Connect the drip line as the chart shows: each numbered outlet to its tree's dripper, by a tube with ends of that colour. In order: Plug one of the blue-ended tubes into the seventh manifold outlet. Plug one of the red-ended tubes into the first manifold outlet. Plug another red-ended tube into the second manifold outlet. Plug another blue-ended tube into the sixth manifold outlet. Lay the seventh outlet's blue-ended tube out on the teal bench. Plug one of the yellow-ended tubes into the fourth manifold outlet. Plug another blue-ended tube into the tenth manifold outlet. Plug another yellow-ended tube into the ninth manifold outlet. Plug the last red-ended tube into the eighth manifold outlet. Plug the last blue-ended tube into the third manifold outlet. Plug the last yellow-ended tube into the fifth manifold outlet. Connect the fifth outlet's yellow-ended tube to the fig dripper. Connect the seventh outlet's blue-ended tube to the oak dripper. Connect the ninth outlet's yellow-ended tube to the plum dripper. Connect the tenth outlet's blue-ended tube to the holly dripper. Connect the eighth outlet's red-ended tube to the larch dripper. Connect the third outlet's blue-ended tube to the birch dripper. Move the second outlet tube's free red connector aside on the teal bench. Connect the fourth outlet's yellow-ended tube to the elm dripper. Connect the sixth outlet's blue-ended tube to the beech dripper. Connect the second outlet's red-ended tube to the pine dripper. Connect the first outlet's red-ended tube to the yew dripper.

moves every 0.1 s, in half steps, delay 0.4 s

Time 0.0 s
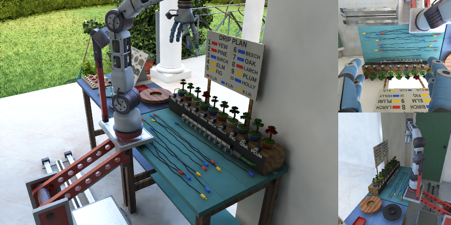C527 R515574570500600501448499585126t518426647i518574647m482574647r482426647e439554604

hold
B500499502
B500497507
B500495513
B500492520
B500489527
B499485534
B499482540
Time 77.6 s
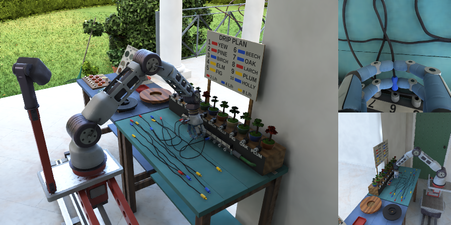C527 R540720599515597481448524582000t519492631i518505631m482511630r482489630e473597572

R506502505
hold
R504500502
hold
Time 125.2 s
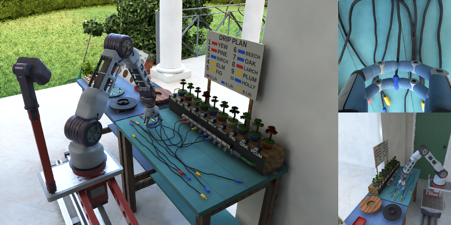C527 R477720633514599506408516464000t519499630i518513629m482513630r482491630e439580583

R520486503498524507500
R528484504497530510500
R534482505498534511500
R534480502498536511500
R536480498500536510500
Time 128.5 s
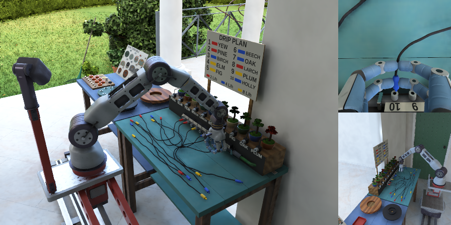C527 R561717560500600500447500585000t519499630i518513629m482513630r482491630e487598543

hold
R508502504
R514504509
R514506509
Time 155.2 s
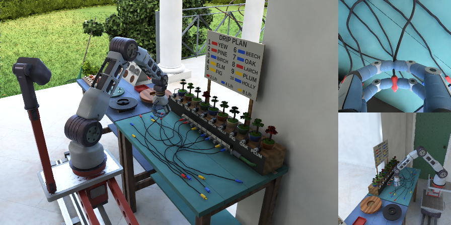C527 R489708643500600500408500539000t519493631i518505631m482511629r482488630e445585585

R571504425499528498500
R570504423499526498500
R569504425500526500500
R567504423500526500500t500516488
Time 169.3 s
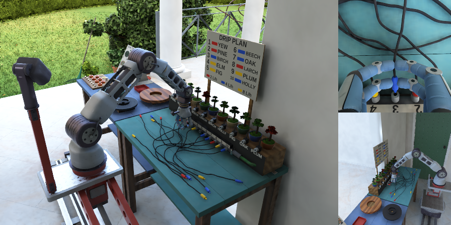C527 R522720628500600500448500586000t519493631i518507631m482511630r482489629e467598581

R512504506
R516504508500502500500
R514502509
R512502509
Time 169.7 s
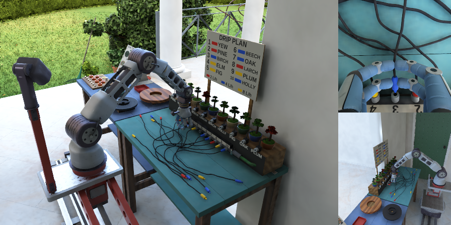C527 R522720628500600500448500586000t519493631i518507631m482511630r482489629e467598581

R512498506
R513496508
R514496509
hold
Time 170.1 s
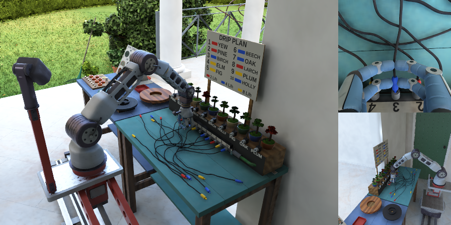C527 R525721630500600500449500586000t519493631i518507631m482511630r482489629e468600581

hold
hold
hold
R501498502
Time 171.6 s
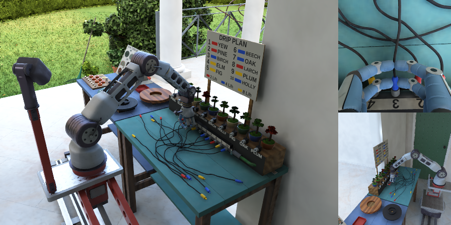C527 R527721631500600500449500586000t518492630i518507630m482511630r482489629e469602582

R500500500i500499500
R497490500
R494476495m500502501
R491456482500504500500m500499500r500501500
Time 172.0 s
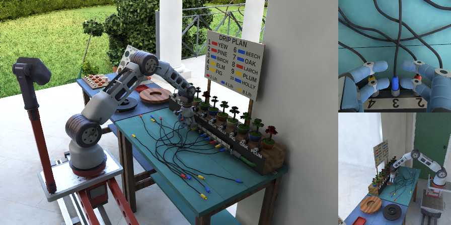C527 R527720631500600500449500586023t519481630i518519631m482518630r482481630e469601582

R492448462501510502500
R497462432504520502500r500502500
R502488409504528502500
R506504394504532502500
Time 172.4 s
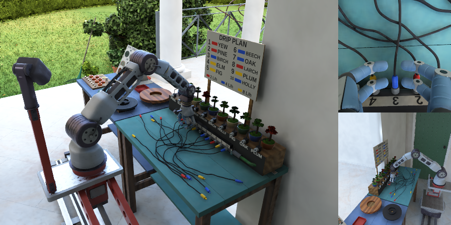C527 R526718631500600500449500586021t519481630i518519630m482520631r482480631e468599581

R506506394504532502500
R508506392504532502500
R506506394504532502500
R506506394503532500500
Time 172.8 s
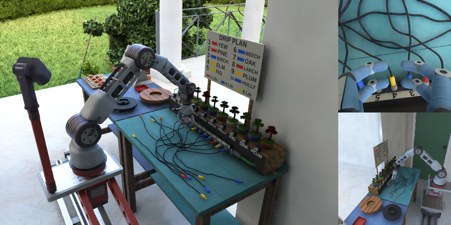C527 R525711617499600502461498592021t519481630i518519630m482519631r482481631e466590572

R506506394503532500500
R507506395503534500500
R506508394503534500500
R506506394504532499500
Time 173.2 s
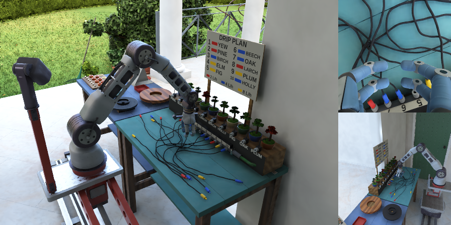C527 R526712595499600506484494599021t519481630i518519630m482519631r482481631e467584559

R506506394504532499500
R507506395503532500500
R506506394503532500500
R506506394503532498500
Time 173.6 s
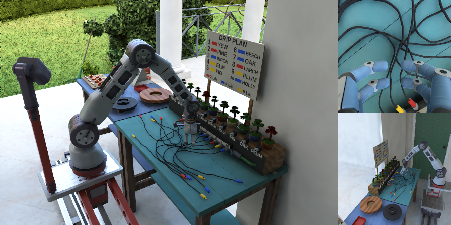C527 R527714572501600509509491599021t519481630i518519630m482519631r482482631e468580547

R506506394503532498500
R505508395503532498500
R506508394503534498500
R505506395503534498500
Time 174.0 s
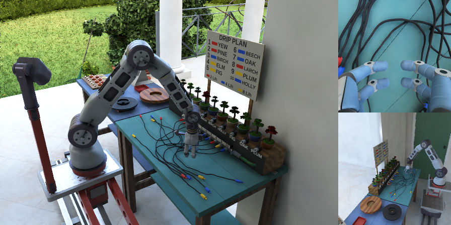C527 R528715550503599512532488594021t519481630i518519630m482519631r482482631e469578534

R505506395503532498500
R505506395502532499500
R506508396500532497500
R505506402502530496500
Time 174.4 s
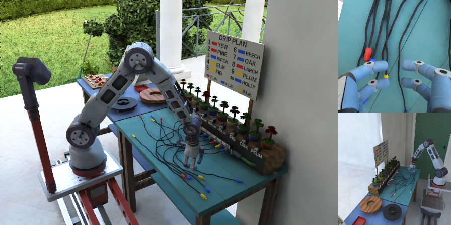C527 R530716527508599514553484583021t519481630i518519630m482519631r482482631e469578521

R506504414502526496500
R504504438500520497500
R502504462500512500500
R501502482500506500500
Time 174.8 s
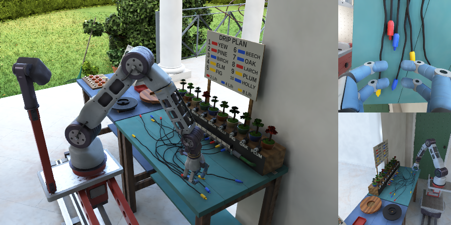C527 R531718505513598513571481567021t519481630i518519630m482519631r482482631e469579509

R501500494
hold
hold
R502510503
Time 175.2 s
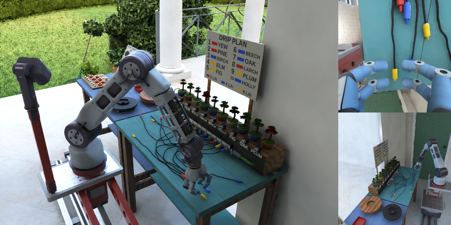C527 R531718491517598513580479556021t519481630i518519630m482519631r482482631e469580501

R504522505
R505534506498498501500
R508538507
R508536507500498500500
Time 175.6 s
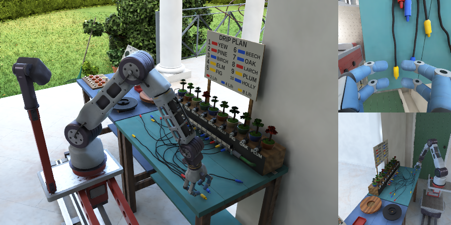C527 R531719490517598512581479555021t519481630i518519630m482519631r482482631e469580501

R505528506
R502516503
hold
Rt500500501r500499501
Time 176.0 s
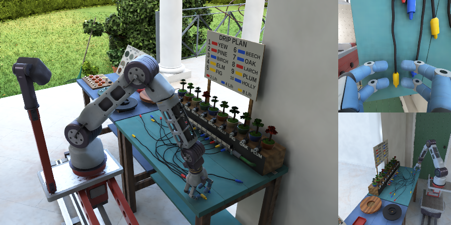C527 R533726492516598512580480556021t519481630i518519630m482519631r482482631e473584501

hold
Ri500498500m500498500r500501501
Rt500504501i500495500m500495500r500504501
hold
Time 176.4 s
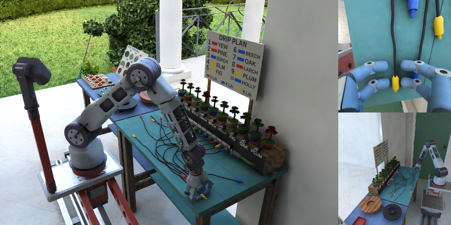C527 R533728492516598512580480556021t519482630i518519630m482519631r482482630e475586501

Rt500504501i500495500m500495500r500504501
Rt500503501i500495500m500495500r500504501
Rt500503501i500495500m500495500r500505500
Rt500503501i500495500m500499500r500500501
Rt500503500i500495500m500500499r500499500
Rt500504500i500495500
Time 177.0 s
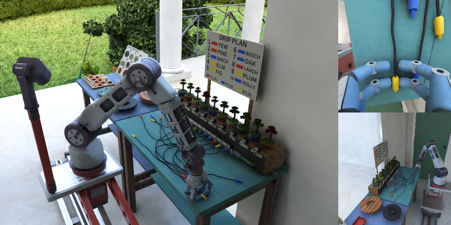C527 R533728492516598512580480557013t519485630i518514630m482514631r482486630e475586501

Rt500504500i500495500
Rt500504501i500495500
R498504501t500504500i500494500
Rt500503498i500494496m500495498r500504498
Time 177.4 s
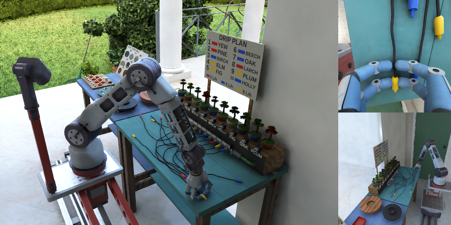C527 R533728492516598512580480557003t519489630i518508631m482513631r482488630e475586501

Rt500509493i500485489m500486492r500514492
Rt500514489i500477482m500478486r500522486
Rt500516488i500476480m500478485r500523485
R498502501i500476481
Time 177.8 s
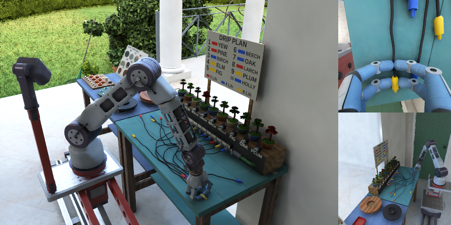C527 R533728492516598512580480557000t519491631i518506632m482513630r482487630e475586501

R497492500
R497478500500498500500
R500458500498490501500
R504448502496482505500
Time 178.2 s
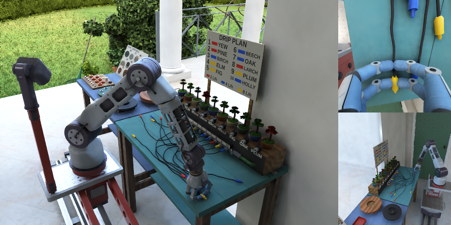C527 R533728492516598512580480557000t519492631i518505631m482511630r482489629e475586501

R512452506492474509500
R518462511490468510500
R519468513488466511500
R519468513488466511500
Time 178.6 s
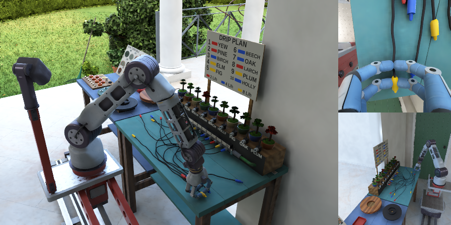C527 R533723492516598512578480559000t519492631i518505631m482511630r482489629e473584502

R518470524489464508500
R516474535492464506500
R514476552492464503500
R513480565494464502500
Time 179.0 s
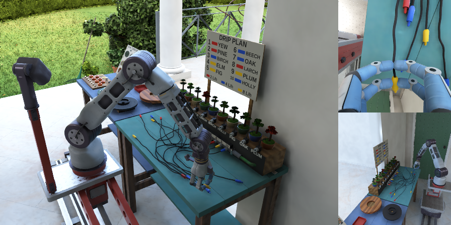C527 R536715494507599508565490576000t519492631i518505631m482511630r482489629e471581506

R508484581497464502500
R505486591498462501500
R505486598500462500500
R505488601500464500500
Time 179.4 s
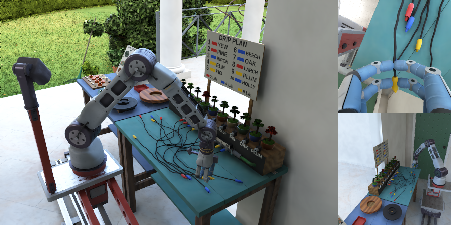C527 R539709501501600502543498590000t519492631i518505631m482511630r482489629e472580512

R504488604500464500500
R504490604500464500500
R501494603501464502500
R500498604501464502500
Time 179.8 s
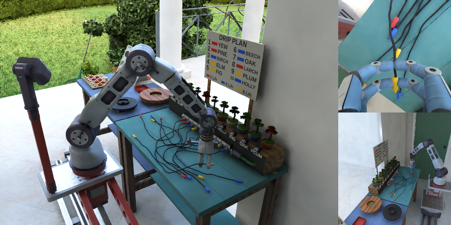C527 R541705519500600500516500599000t519492631i518505631m482511630r482489629e471579522

R497502604502466499500
R494508604502470499500
R491512603503472500500
R491514603501472502500
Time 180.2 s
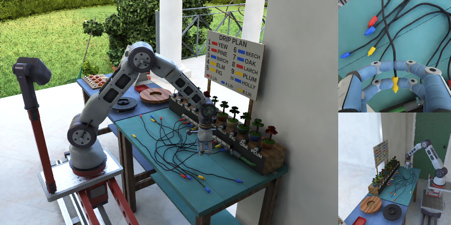C527 R541703541500600499489501599000t519492631i518505631m482511630r482489629e471579533

R487516604500476500500
R484520603500478500500
R477522601502482499500
R471524599502486499500
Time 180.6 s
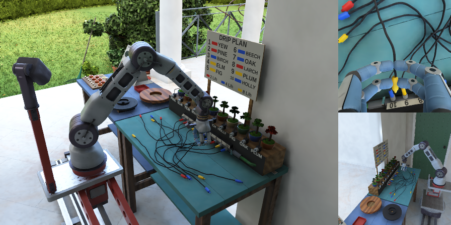C527 R541705563500600500467500594000t519492631i518505631m482511630r482489629e471582544

R462526597
R460530591
R479536575
R500538554
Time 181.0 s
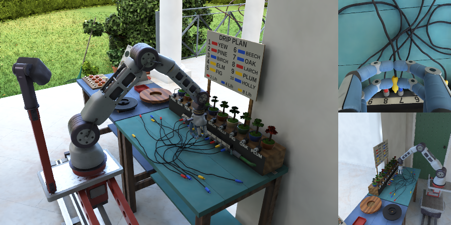C527 R538709585500600500452500587000t519492631i518505631m482511630r482489629e471586556

R513534535
R516522518
R510512507
hold
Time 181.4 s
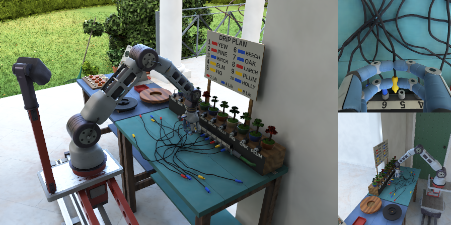C527 R531715604500600500449501586000t519492631i518505631m482511630r482489629e470591567

hold
hold
R503500500
R507504502
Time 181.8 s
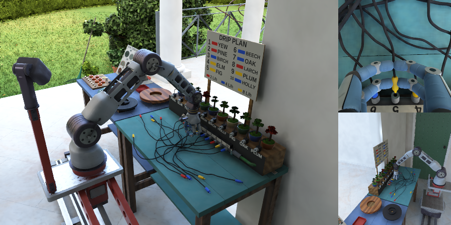C527 R534720609500600500449500586000t519492631i518505631m482511630r482489629e473596570

R512508506
R513508508500502500500
R513506508
R512504506
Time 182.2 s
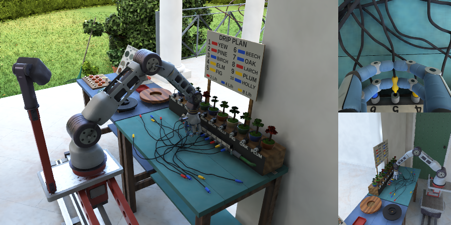C527 R534720609500600500449500586000t519492631i518505631m482511630r482489629e473596570

R509506506
hold
R505504504
hold
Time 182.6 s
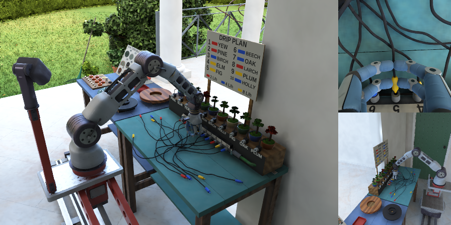C527 R536722611500600500450500586000t519492631i518505631m482511630r482489629e475599571

hold
hold
R508502504
R513500508
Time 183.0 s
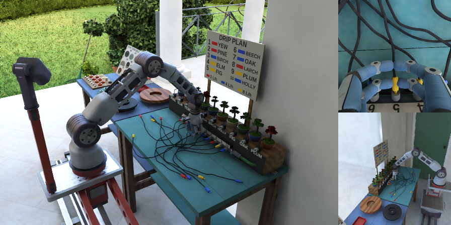C527 R537722611500600500450500586000t519492631i518505631m482511630r482489629e475600572

R514500509
R516500511
R516500511
hold
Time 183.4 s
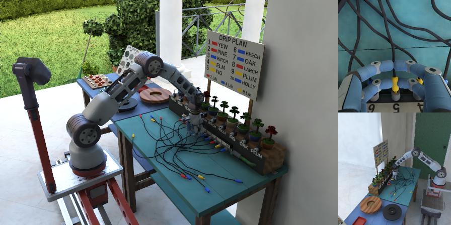C527 R537722611500600500450500586000t519492631i518505631m482511630r482489629e475600572

hold
R506502505
R504502502
R501502502
